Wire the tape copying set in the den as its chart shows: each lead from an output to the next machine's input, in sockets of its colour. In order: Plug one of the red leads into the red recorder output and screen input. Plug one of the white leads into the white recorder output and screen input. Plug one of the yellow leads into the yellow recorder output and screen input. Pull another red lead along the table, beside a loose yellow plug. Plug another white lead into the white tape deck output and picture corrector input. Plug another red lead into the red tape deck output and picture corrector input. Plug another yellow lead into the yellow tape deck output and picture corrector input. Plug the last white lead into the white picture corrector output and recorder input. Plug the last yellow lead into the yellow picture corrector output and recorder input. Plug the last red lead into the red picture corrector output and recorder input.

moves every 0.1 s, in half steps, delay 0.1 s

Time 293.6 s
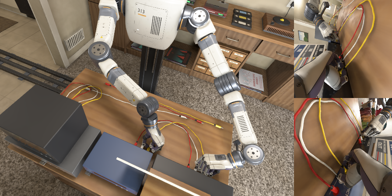C552 R519688318462583458590523464001t518534606i519557607m506545562r490543556l478542551e458627402 L577688294469584455591514462001t518466607i519444608m506455563r490457556l478458551e607637381

R496502492
hold
R496502492
hold
hold
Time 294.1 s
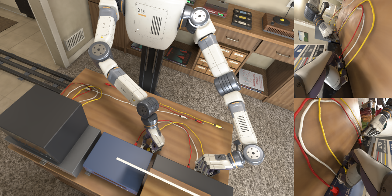C552 R519688318462583458590523464001t518534606i519557607m506545562r490543556l478542551e459627402 L577688294469584455591514462001t518466607i519444608m506455563r490457556l478458551e607637381

R496502498t500512494i502489493 L500502498t501487493i502511493
R498502502t500504498i501496498 L502502500t500495498i501504498
R498502504t500499500i500501500 Lt500501500i500499500
R502502506t500497501i499503500 L502504504t500504500i497497500
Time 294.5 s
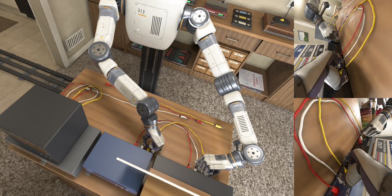C552 R518688318462582458590523464001t518535606i520557608m506545562r490543556l478542551e458627402 L577688294469584455592514462001t518466607i521444608m506455563r490457556l478458551e607637381

R504502510 L504502510i498497500
R506502514t500498500 L506502516
R508504514t500500499i500501500m500499503r500498502l500499502 L504504516t500499500
R508504512i500501500m500498507r500499504l500499503 L502506514i500498500m500501503r500502502l500501502
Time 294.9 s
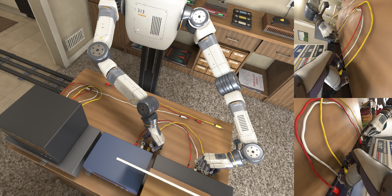C552 R519688320462583458590523464006t518532607i519560607m506545563r490543556l478542551e457628402 L578688296469584455592514462006t519469607i518441608m506455563r490457556l478458551e610639384

R506504508m500498507r500498507l501497504 L502504510m500501505r500502504l500501503
Ri499501500m500499507l501499505 Lt499500500i500498500m500501505l501501504
Rt499500500m500500505r500500504 Lt499500500i500498500m500501505r500500504l501501504
Rr500500502l500500503 Lm500500505r500500504l501501504
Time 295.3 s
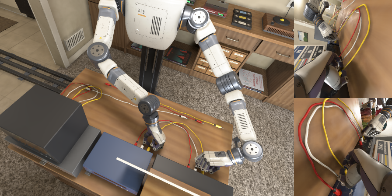C552 R520689321462583458590523464004t518532606i518561608m506543570r490541562l479539555e457628402 L578689297469584455592514463005t519468607i518439608m506456567r490459559l478460554e612639386

Rr500500502 Lm500500505l500501504
Rt500505500i501495500m500501501r500499503l500499502 L498500500t500495499i501505500m500500504r500501505l500501503
Rr500499502
hold
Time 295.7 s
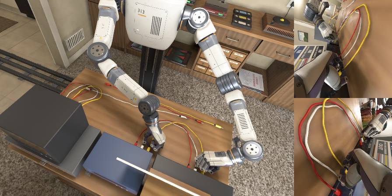C552 R520689321462583458590523464002t517535606i518559608m507543573r490541566l478539559e457628402 L578689297469584455592514462002t518466607i518440608m506457573r490459565l478461559e612639386

Ri500495500 Li500505500
Ri500495500 Li500505500
Rt500496500 Lt499504500i500505499
Rt500498500i500499500 Lt500502500i500502499
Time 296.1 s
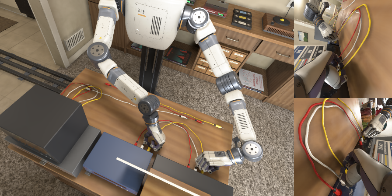C552 R520689321462583458590523464000t518537606i519554608m507544574r490540566l478539559e457628402 L578689297469584455592514462000t518463606i519445609m506457574r490460566l478461559e612639386

Rt500505497i501495497m500500499r500500499 Lt500494497i501507496m500500499r500500498l500499499
Rt501509496i502493495m500500497r500500497l501501497 Lt501489495i502509494m500500497r500500497l501500497
Lt501492496i502507496l501499497
Rt501507497m500500497r500500497 Lm500500497r500500497
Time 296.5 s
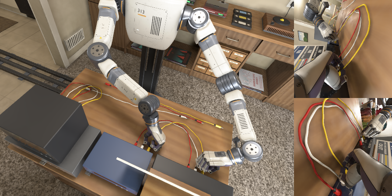C552 R520689321462583458590523464000t518537606i520552607m507544572r490540564l479539558e457628402 L578689297469584455592514462000t518463606i519448607m506457572r491460564l479461557e612639386

Ri500494497m500500497r500500497l501501498 Lt501493497m500500497r500500497l501499498
Rt500507497m500500497l500500498 Lm500500497l500500498
Ri500493496m500500497r500500497l500500498 Lm500500497r499500497l500500498
Rt500508496i500492496m500500497r500500497l500500498 Li499507496m500500497l500500498
